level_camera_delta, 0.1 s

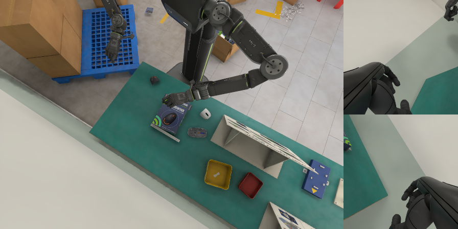R -333 803 574, -31 87 -37, -6 -41 -91, 18, tips 14 18 90, 14 61 91, 5 37 62, -9 34 55, -18 33 50. L -29 802 313, -59 78 -19, 77 62 15, 18, tips 13 -18 90, 14 -61 92, 5 -36 62, -8 -34 55, -18 -34 49. Base. Camera 1776, -1 95 30, 100 1 0

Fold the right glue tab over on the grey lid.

R501500500500500500499t500500500i500500500m500500499r500500500l501500499 L501500500t500500500i500500500m500500499r500500499l500500500 B494500562
